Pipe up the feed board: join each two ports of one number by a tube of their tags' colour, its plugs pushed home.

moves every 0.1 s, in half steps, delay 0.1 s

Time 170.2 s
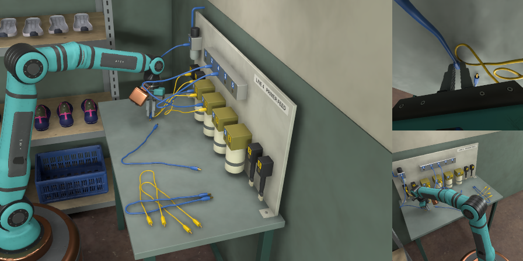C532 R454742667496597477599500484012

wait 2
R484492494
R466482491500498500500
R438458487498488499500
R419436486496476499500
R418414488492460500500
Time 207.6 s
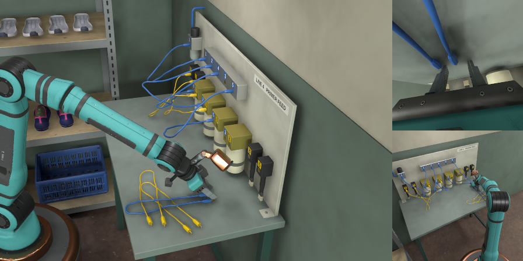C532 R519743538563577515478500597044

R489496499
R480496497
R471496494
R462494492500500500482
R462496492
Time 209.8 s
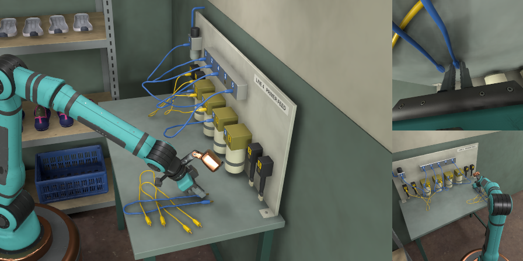C532 R511742536561578514477500597011

R445406491524498506500
R424390490540496509500
R413388496551496512500
R423400514560494514500
R443412533565494517500
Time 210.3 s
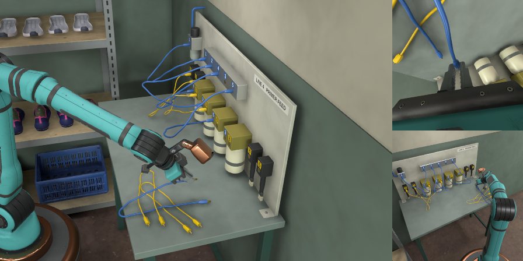C532 R498723535556576533477477594011

R484428561568494518500
R522440585568494518500
R561456603561494516500
R584468611552496514500
R599478613540496509500
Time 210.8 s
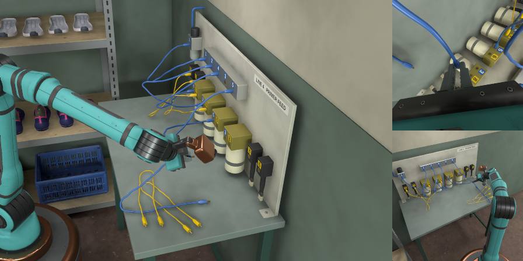C532 R499710549546560566479435573011

R604484608529498506500
R598492597
R584496582509500502500
R561498562
R541498540
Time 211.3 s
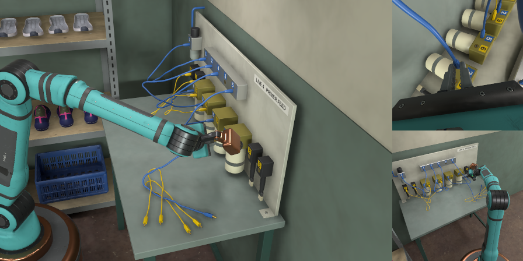C532 R519708569543550575481424562011

R521498523
R509498510
hold
hold
hold
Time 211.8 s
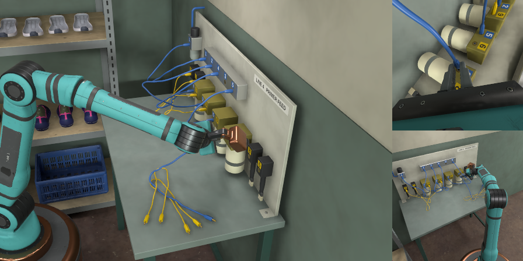C532 R523708572543550575481423561011

R505498503
R512498505
R517498508
R519498507
R519498509499502498500
R524498512501504498500
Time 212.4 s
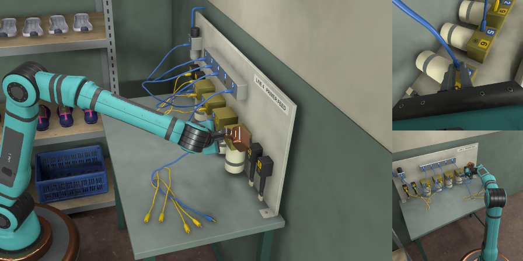C532 R526708573543550575481423561011

R527500515501506496500
R527500515
R525500514
hold
hold
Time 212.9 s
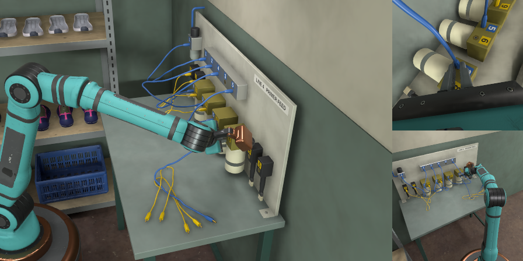C532 R528708574544550575481424562011

hold
R508498506501502498500
R498496501500498500500
hold
R498496501
hold
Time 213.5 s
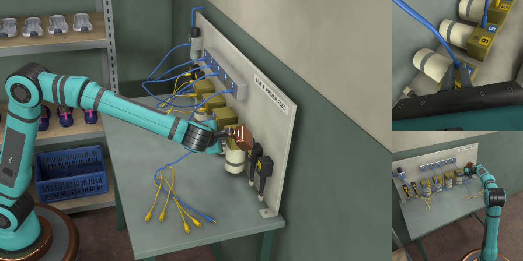C532 R528708574543550575481424562011

R499496502
hold
hold
R499496502500500500511
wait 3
R496490495
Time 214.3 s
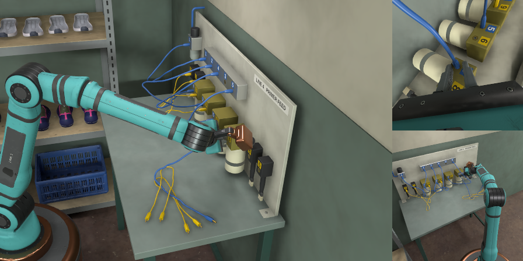C532 R528708574543550575481424562022

R492478488
R484458465498504501500
R474438437494514500500
R468434403485526500500
R468446374478540504500
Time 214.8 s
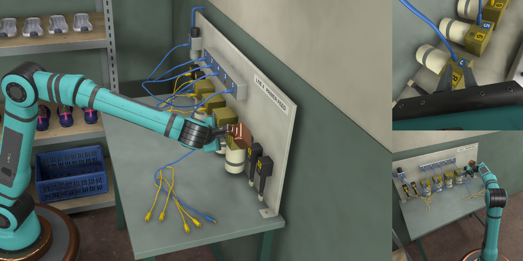C532 R526702567546551573484424564022

R467470355472550510500
R467498347469558517500
R461518349467562524500
R455534357469566530500
R447544372470568534500
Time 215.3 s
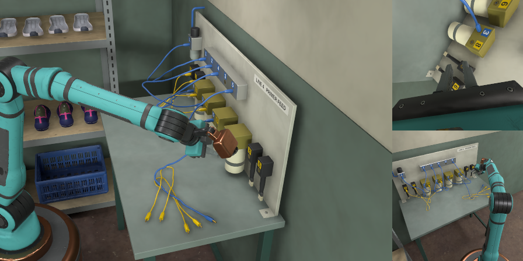C532 R519699538561568541517438577022

R440550386474572534500
R433552403476574532500
R429554418477576529500
R424552437474578526500
R419552450474578524500
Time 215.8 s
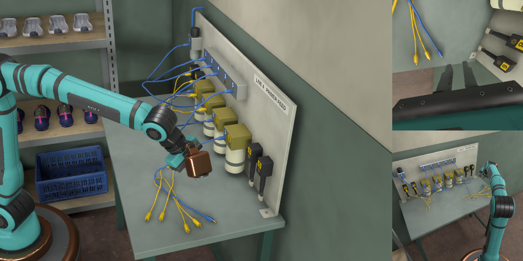C532 R507709516553585499566460563022

R417552463472578525500
R413550473474576524500
R410552484474576526500
R407556495477576527500
R414558504484572530500
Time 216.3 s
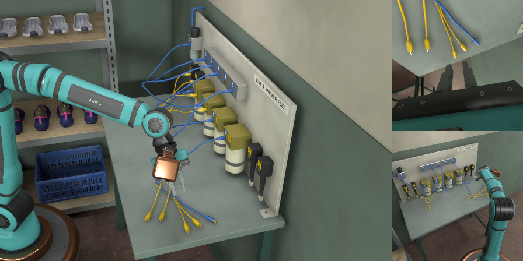C532 R491719509530588464594480528022

R428558510489564528500
R446550509496550524500
R467540509499536517500
R483526507501522512500
R493514504
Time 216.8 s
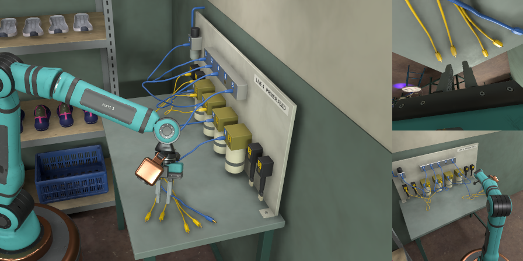C532 R477731510494587452599498485022

hold
R496500501
hold
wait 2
R497518497
R496536493
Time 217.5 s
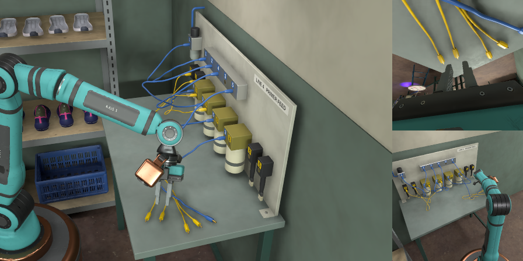C532 R477733510491587452598500482022

R495552491
R496550493
R495538497
R496524499
R496512501
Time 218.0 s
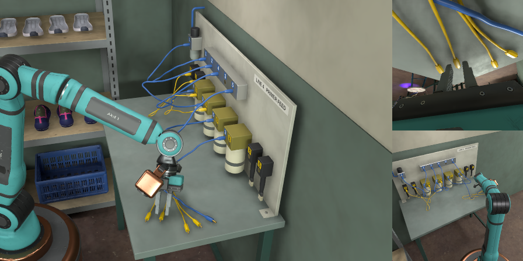C532 R477742509491587452598501482022

hold
hold
R499498502500500500478
hold
hold
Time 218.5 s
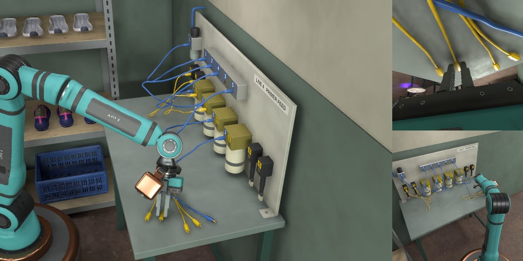C532 R476743509491587452598501482012

R498496501
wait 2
R501482498
R507466490
R529438469499498498500
R552420448499494496500
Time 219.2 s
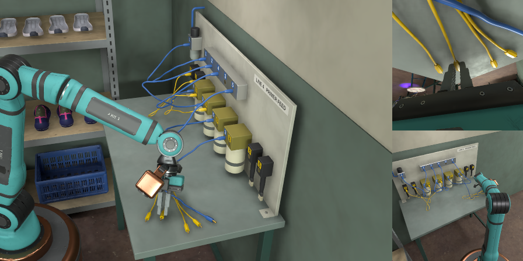C532 R477741508491587452598501482011

R579412426500482492500
R596414412499466488500
R607418409499452482500
R613422409500442479500
R616428417501436475500
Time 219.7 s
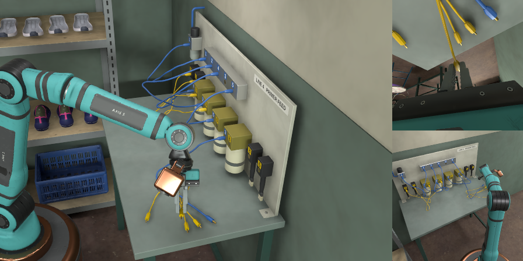C532 R495724492506588453600494502011

R615436428503432474500
R606442443505430474500
R599448459507428475500
R591454476512428476500
R583460491514428475500
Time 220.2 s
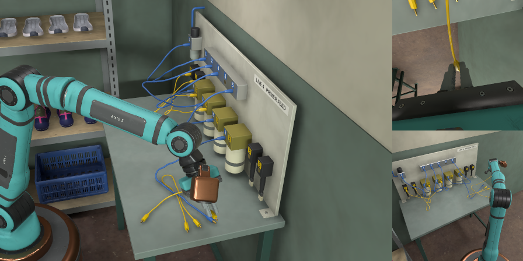C532 R518712479540586468585478547011

R574466506516430477500
R566470521517428479500
R556476536520428482500
R550480552523428485500
R542486567523428487500
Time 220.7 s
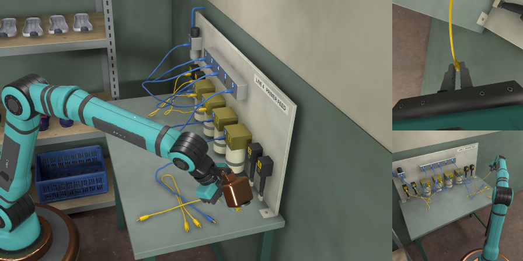C532 R533707482559581504548461578011

R536488583524428489500
R528494598525428493500
R522498612527428494500
R518504630527428499500
R517508641527430501500
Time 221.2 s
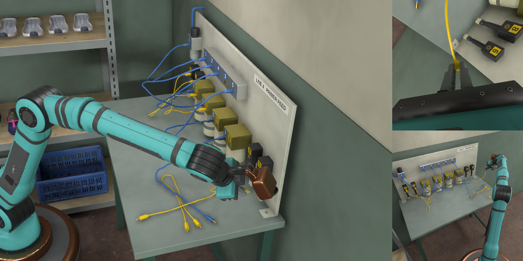C532 R540706499550574545504446584011

R520510636521442502500
R523510616518458503500
R524508585509476502500
R521504552
R514502527
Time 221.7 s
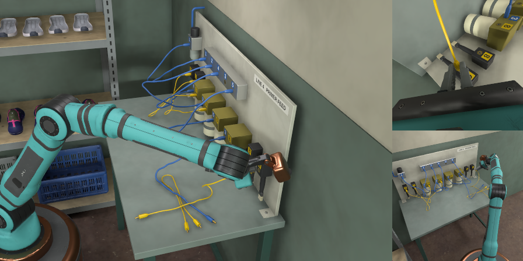C532 R545708523530567567478436574011

hold
R499496504502500499500
hold
hold
hold
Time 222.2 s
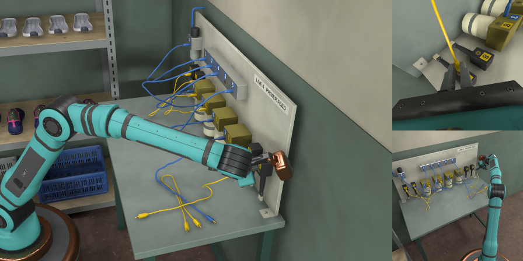C532 R546708525530567568477436573011

hold
hold
R501498502
R505498503
R514498504
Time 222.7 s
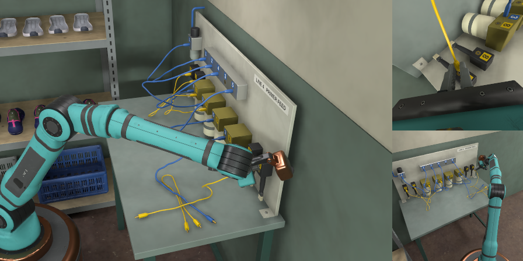C532 R547708525530567568477435573011

R519498507
R519498509
R522500510499502498500
R522498510501504496500
R527500513
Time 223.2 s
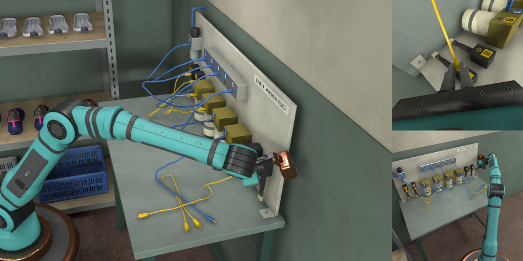C532 R550709525529567568477435573011

R527500513503504495500
hold
R524500510502506493500
hold
R513500509
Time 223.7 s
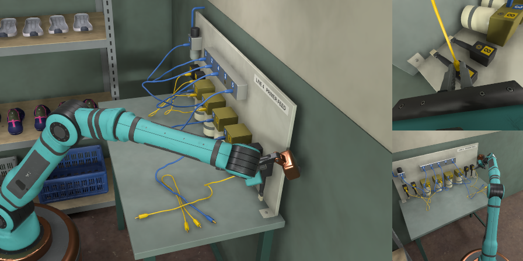C532 R552709526530566568477435573011

R505498505499502498500
R498496501498500501500
R496496501
R496496501500500500500
hold
hold
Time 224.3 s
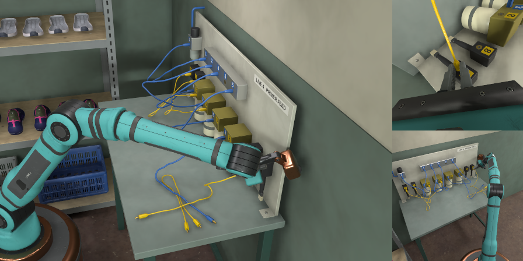C532 R552709526529567568478436573011

hold
R499496502500500500511
hold
hold
hold
R492490494
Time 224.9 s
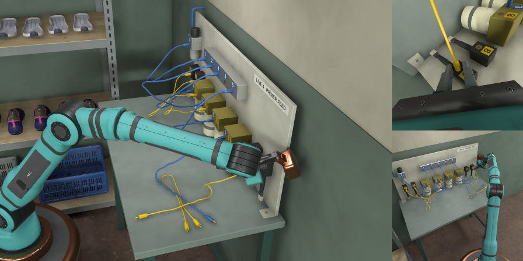C532 R552709526529567568478435573022

R485480485
R466460485501502498500
R440438494505502496500
R418430526509506495500
R406436564513508494500
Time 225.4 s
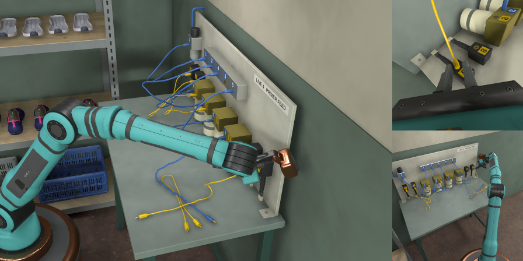C532 R548704524530566569478435573022

R408460601516512491500
R413482625518512491500
R422502635518514491500
R429518637517512493500
R445528628515512494500
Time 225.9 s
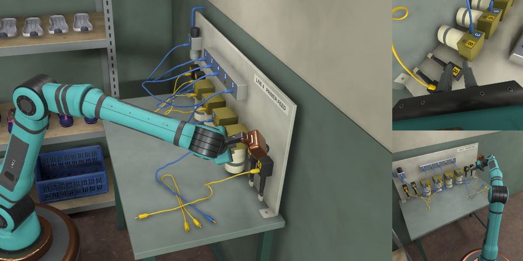C532 R530696543539556573479428566022

R464536614512510497500
R482534590508506498500
R497528563
R503516539
hold
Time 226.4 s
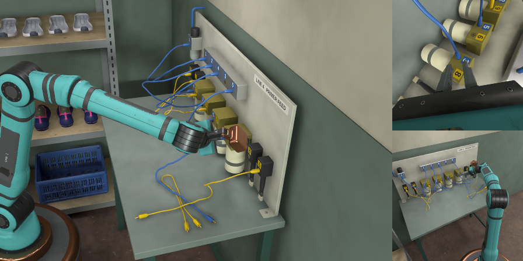C532 R523704565545549574481424562022

hold
hold
hold
R504504513
R511512524
R518518532
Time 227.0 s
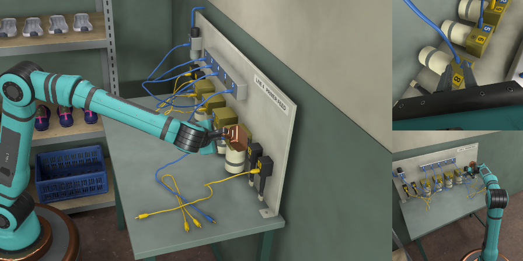C532 R524705568545549574481424562022

R518518532
R513512525
R507508519
hold
hold
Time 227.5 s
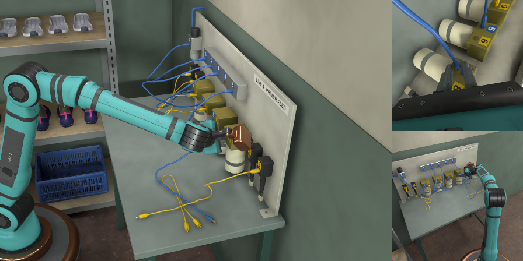C532 R528708574545549575481424562022

hold
R498496501500500500478
hold
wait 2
R501498502501502498500
R505498505
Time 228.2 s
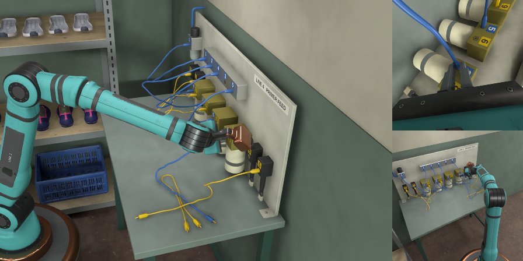C532 R528709574545549575481424562011

R511500509501504496500
R516500512501506496500
R518500512
R518500512
R512500507
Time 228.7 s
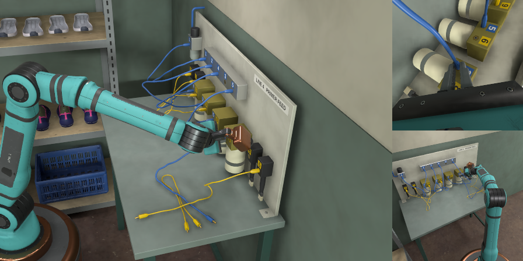C532 R528709574546548574481423562011

R501498502499500498500
R496496499500500500500
hold
R496496501
R496496501500500500500
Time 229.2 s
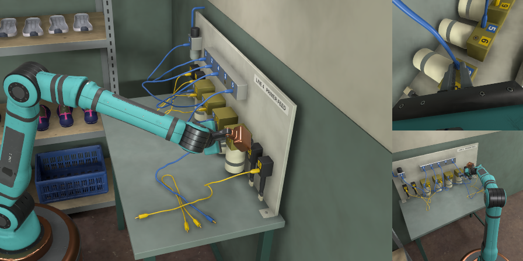C532 R528709574546549575481423561011

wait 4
R496496501500500500511
hold
hold
hold
R497490497
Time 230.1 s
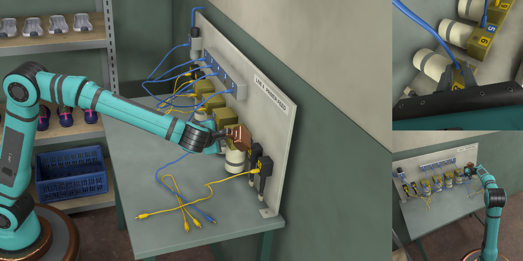C532 R528708574546549575481423561022

R497478488
R491452469
R487422448498504499500
R482400428496514499500
R476390417491528498500
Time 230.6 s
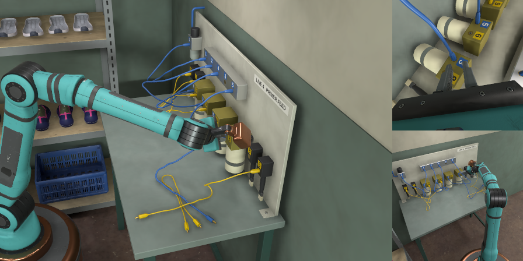C532 R527701568546549574482424562022

R470398411485544500500
R464412409480556504500
R455436409478564510500
R451458414478568519500
R444484420480570526500
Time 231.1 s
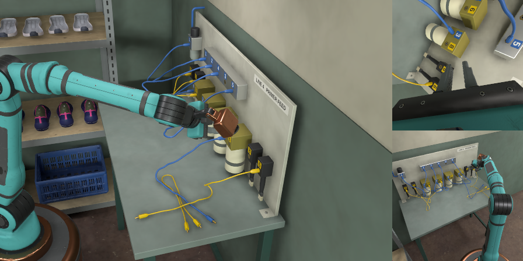C532 R520683549565558549507431572022

R442502427482572532500
R437518433487574535500
R432530438491576536500
R429540441493578535500
R428548446495580533500
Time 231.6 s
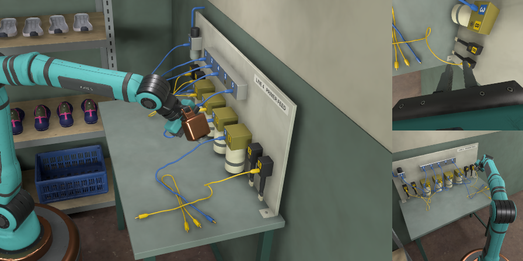C532 R508685535564576509557445561022

R427552450494582529500
R427556454491584526500
R428554458488584524500
R430556460486582523500
R433556463481580522500
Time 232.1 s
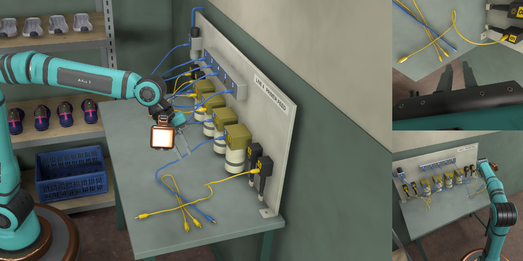C532 R493696525543586473590461518022

R434556465479578523500
R435556469477578523500
R435554471478576525500
R438556472479574529500
R438558474482574530500
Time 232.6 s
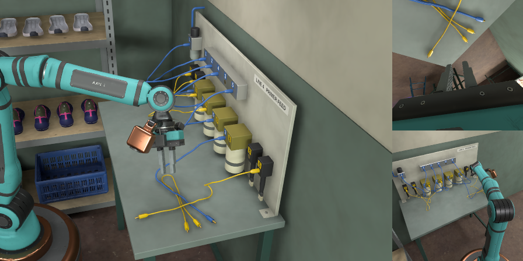C532 R480708517506584447592475470022

R438560474485574534500
R439560476488574532500
R440562478493572533500
R442566479499572532500
R449566481504568528500
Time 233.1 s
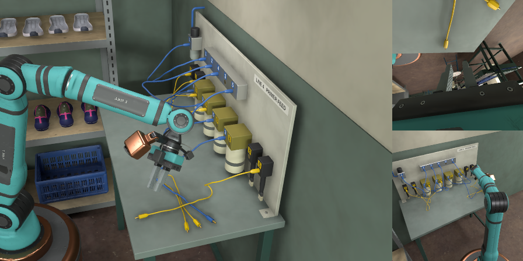C532 R468720512460576448570488429022

R461562486509562523500
R473550493509548516500
R483534499507534510500
R490520501505520505500
R494508502502510501500
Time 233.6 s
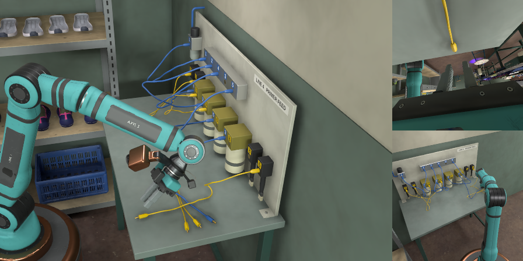C532 R462731509435571471540499408022

hold
R498498501
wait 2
R494516500
R491536498
R489550497
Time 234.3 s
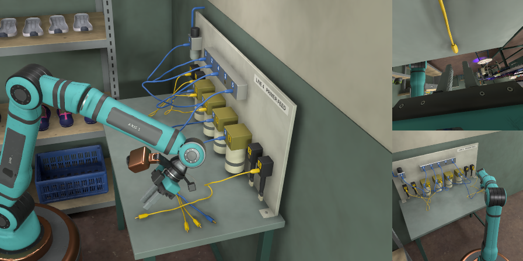C532 R462733509434571474537500407022

R491550498
R494540500
R496526501
R498514501
hold
